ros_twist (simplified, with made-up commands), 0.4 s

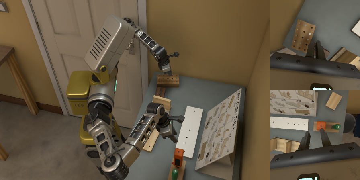R 398 -251 318, 42 0 -91, 0 -100 0, 31. L 411 345 154, 32 14 -94, 10 -99 -12, 6. Base. Camera 302 -1019 1445, -6 69 -73, 100 4 -5

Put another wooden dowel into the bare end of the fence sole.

right_twist: {linear: {x: 0.000, y: 0.000, z: 0.000}, angular: {x: 0.00, y: 0.00, z: 0.00}}
right_gripper: {position: 0.031}
left_twist: {linear: {x: -0.064, y: -0.218, z: 0.001}, angular: {x: 0.14, y: 0.07, z: -0.28}}
left_gripper: {position: 0.000}
cmd_vel: {linear: {x: 0.000, y: 0.000}, angular: {z: 0.000}}
